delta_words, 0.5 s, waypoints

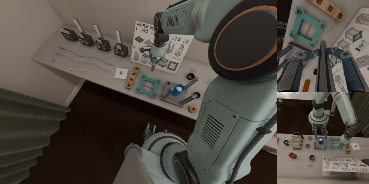R 108 503 410, 0 100 1, 36 -1 93, 16, tips 0 -13 145, 16 8 146, -15 7 146. Base. Camera 702, 0 93 36, 100 0 0

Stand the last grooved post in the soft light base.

R right 106 down 8 near 59 tipaway 0 close 15t500510495i483494491m518494491 B500500500
